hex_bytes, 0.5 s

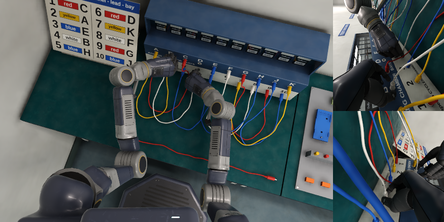R 112 1096 470, 20 58 79, -96 -3 26, 0, tips 18 38 124, 16 59 125, 7 45 63, -10 43 56, -22 42 51. L -1 1013 499, 23 59 78, -96 3 26, 13, tips 15 -27 124, 15 -67 125, 7 -44 74, -10 -40 66, -22 -39 60. Base. Camera 1148, -1 96 28, 100 1 0

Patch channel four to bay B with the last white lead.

8208037EA800800800FEE800800800800800800800800800800800800800800800800802806800800800DB5800800800800800800800800800800800800800800800800800800
